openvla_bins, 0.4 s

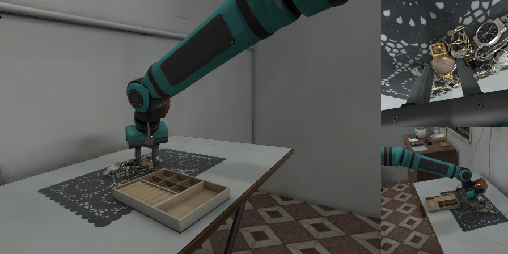R -134 100 709, -12 83 55, -91 13 -40, 37. Camera 234, -5 -98 -17

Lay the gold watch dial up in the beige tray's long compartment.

128 121 127 127 116 126 65
